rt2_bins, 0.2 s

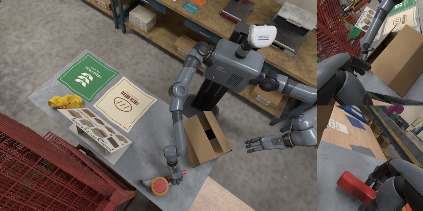R 751 -17 38, 7 8 -99, 70 71 10, 40, tips 17 19 123, 26 75 125, 6 75 124, -15 75 121. L 464 270 371, -1 0 -100, -50 87 0, 96, tips 17 13 122, 29 -106 123, 6 -107 125, -18 -107 121. Base. Camera 921 -151 1299, -40 -13 -91, -45 89 7

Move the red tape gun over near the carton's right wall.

0 128 128 125 128 128 128 149 128 128 128 128 128 128 128 128 128 128 128 128 128 128 128 128 128 128 0 128 128 128 128 128 128 128 128 128 128 128 128 128 128 128
